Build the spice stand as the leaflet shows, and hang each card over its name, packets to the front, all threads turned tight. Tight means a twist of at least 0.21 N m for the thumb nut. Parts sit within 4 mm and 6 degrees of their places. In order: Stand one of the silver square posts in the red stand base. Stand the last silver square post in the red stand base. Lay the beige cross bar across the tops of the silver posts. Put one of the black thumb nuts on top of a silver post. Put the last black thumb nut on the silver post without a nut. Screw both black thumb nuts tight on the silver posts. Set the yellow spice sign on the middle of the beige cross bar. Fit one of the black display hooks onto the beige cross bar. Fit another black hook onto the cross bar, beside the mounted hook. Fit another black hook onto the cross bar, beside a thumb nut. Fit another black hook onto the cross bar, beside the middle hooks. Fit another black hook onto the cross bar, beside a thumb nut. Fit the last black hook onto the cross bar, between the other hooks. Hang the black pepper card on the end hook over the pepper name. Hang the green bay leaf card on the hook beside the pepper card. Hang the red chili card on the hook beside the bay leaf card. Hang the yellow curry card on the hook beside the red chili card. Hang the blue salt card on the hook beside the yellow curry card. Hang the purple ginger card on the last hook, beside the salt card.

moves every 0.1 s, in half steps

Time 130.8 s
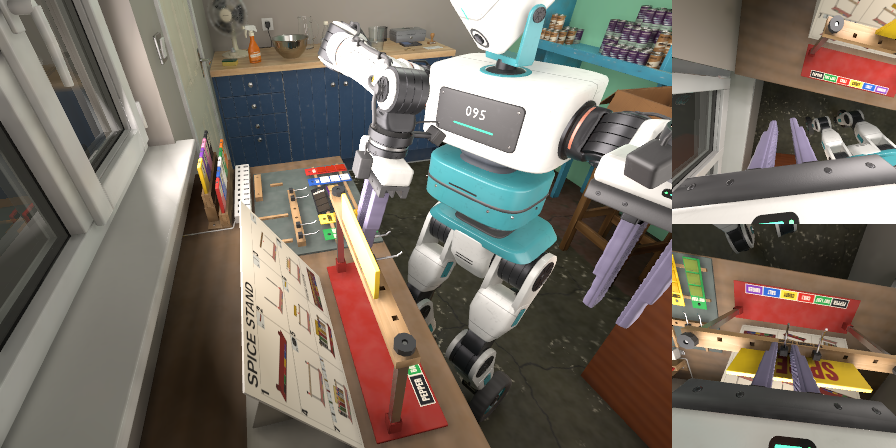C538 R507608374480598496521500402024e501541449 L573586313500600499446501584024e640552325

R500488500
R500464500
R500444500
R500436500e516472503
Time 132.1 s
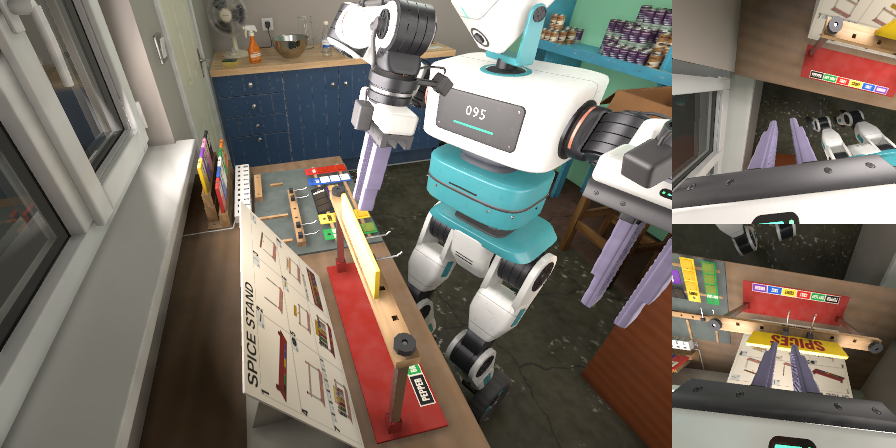C538 R507588374480598496520500402024e506533450 L573586313500600499446501584024e639552325

B500500468
R497502503 L496500501 B500500453
B500500441
R498500502 B500500434
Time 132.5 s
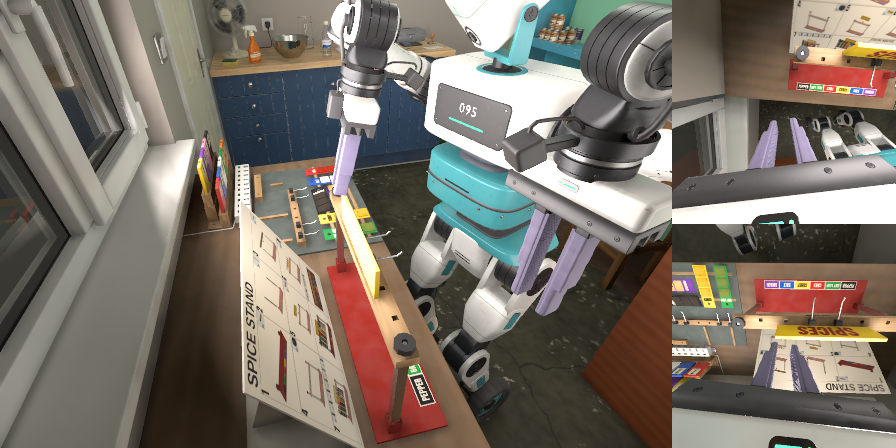C538 R495588390479598499505500400024e506533463 L550586319500600499460501592024e622552321

B500500432
L500500500 B500500435
B500500442
B500500454
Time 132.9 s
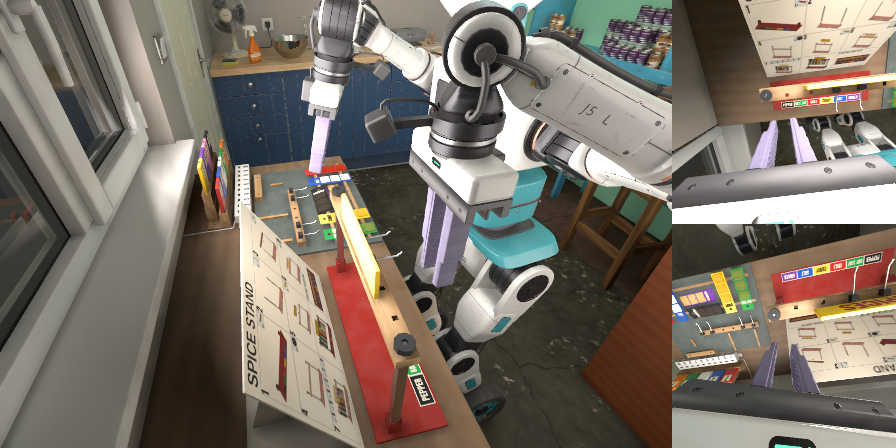C538 R486588409480598502488500401024e510533481 L528586330500600499476501597024e595552319

B500500469
R502500498 L502500498 B500500486
R502500496 L504500498
hold
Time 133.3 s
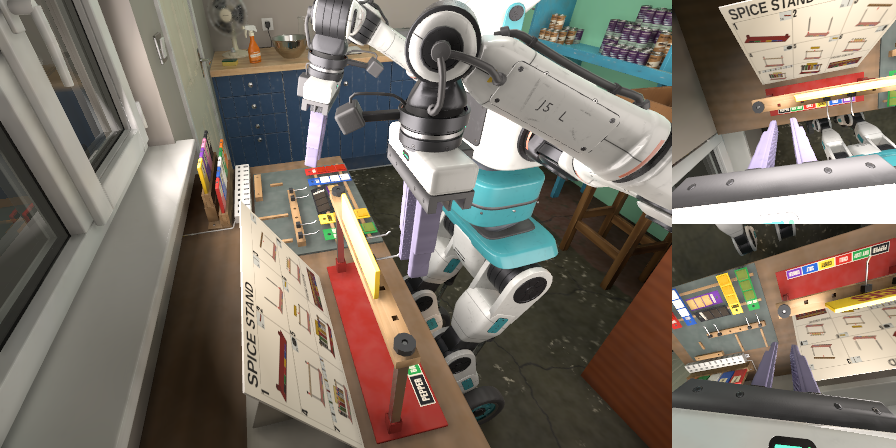C538 R483588416480598504482500402024e512533486 L521586334500600499482501598024e587552320

hold
hold
E501500
E514500
